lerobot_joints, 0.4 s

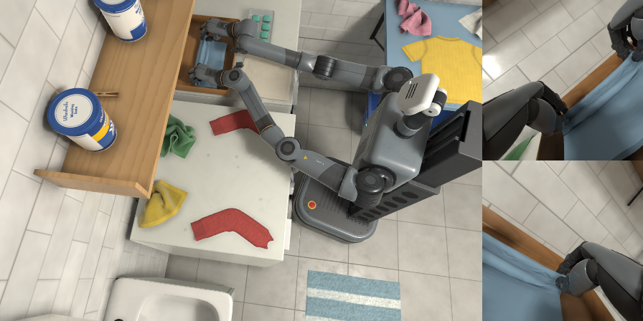R joints 65 19 -12 39 17 -32 13, 899 -238 893, 54 3 -84, 84 4 54, 1, tips 17 41 122, 25 59 125, 6 59 126, -13 51 121. L joints 78 8 -63 39 7 -47 76, 848 -38 892, 53 3 -85, -84 -4 -53, 0, tips 17 -44 121, 25 -60 126, 6 -60 126, -13 -50 121. Torso joints 486. Base. Camera 363 627 2095, 13 -31 -94, -92 -39 0
{"right_j1.pos": 64.8, "right_j2.pos": 18.8, "right_j3.pos": -11.9, "right_j4.pos": 39.2, "right_j5.pos": 16.8, "right_j6.pos": -32.0, "right_j7.pos": 13.3, "right_grip.pos": 1, "right_thumb_x.pos": 17.2, "right_thumb_y.pos": 41.3, "right_thumb_z.pos": 122.1, "right_index_x.pos": 24.5, "right_index_y.pos": 58.7, "right_index_z.pos": 125.3, "right_middle_x.pos": 5.6, "right_middle_y.pos": 58.7, "right_middle_z.pos": 125.7, "right_ring_x.pos": -12.9, "right_ring_y.pos": 50.7, "right_ring_z.pos": 121.1, "left_j1.pos": 77.6, "left_j2.pos": 8.2, "left_j3.pos": -63.3, "left_j4.pos": 38.6, "left_j5.pos": 6.5, "left_j6.pos": -47.5, "left_j7.pos": 76.3, "left_grip.pos": 0, "left_thumb_x.pos": 17.0, "left_thumb_y.pos": -44.3, "left_thumb_z.pos": 121.2, "left_index_x.pos": 24.7, "left_index_y.pos": -60.3, "left_index_z.pos": 126.0, "left_middle_x.pos": 5.6, "left_middle_y.pos": -59.6, "left_middle_z.pos": 126.3, "left_ring_x.pos": -12.9, "left_ring_y.pos": -50.4, "left_ring_z.pos": 120.9, "t1.pos": 485.9, "forward.pos": 0.0, "left.pos": 0.0, "turn_left.pos": 0.0}

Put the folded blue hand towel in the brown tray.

{"right_j1.pos": 65.5, "right_j2.pos": 18.7, "right_j3.pos": -11.7, "right_j4.pos": 38.9, "right_j5.pos": 14.8, "right_j6.pos": -31.3, "right_j7.pos": 15.1, "right_grip.pos": 0, "right_thumb_x.pos": 20.7, "right_thumb_y.pos": 66.7, "right_thumb_z.pos": 109.1, "right_index_x.pos": 22.7, "right_index_y.pos": 38.9, "right_index_z.pos": 116.7, "right_middle_x.pos": 5.6, "right_middle_y.pos": 47.7, "right_middle_z.pos": 119.7, "right_ring_x.pos": -13.0, "right_ring_y.pos": 50.7, "right_ring_z.pos": 121.1, "left_j1.pos": 78.0, "left_j2.pos": 9.1, "left_j3.pos": -63.0, "left_j4.pos": 39.1, "left_j5.pos": 6.1, "left_j6.pos": -46.7, "left_j7.pos": 75.7, "left_grip.pos": 1, "left_thumb_x.pos": 21.0, "left_thumb_y.pos": -66.2, "left_thumb_z.pos": 110.2, "left_index_x.pos": 22.6, "left_index_y.pos": -38.8, "left_index_z.pos": 116.6, "left_middle_x.pos": 5.6, "left_middle_y.pos": -46.4, "left_middle_z.pos": 120.1, "left_ring_x.pos": -13.0, "left_ring_y.pos": -50.4, "left_ring_z.pos": 121.0, "t1.pos": 485.9, "forward.pos": 0.0, "left.pos": 0.0, "turn_left.pos": 0.0}
